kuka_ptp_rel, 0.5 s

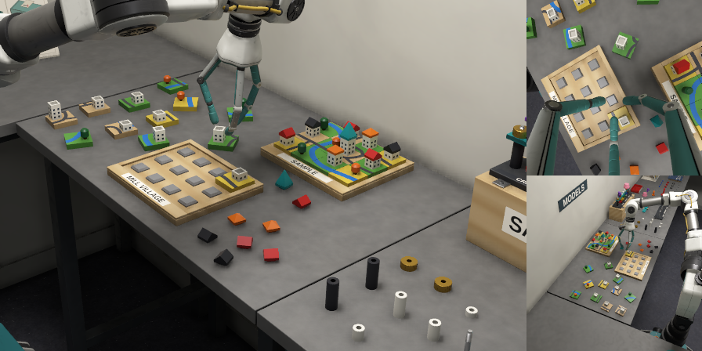R joints -26 122 20 96 -51 72 -109, 505 -335 122, -3 20 -98, 52 -83 -19, 35, tips 0 -24 199, 20 12 199, -21 12 200. Torso joints 277. Base. Camera -401 -1537 833, 56 67 -48, 77 -63 1

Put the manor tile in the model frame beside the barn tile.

PTP_REL {A1 -0.08, A2 6.62, A3 2.34, A4 -0.58, A5 -0.49, A6 0.97, A7 0.38}
GRIP(34.8)
